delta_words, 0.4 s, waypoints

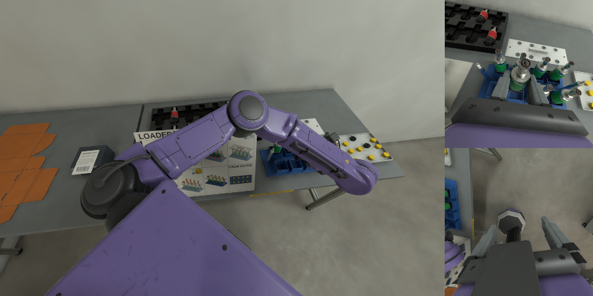R 582 336 -6, 0 100 0, 55 0 -84, 94. L 324 507 331, -11 60 79, 99 2 13, 37. Base. Head 38 56. Camera 667, 0 83 56, 100 0 0

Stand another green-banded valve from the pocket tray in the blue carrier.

R left 1 L right 6 down 31 near 2 tipnear 1 tipright 1 close 10 B500500500 E499500
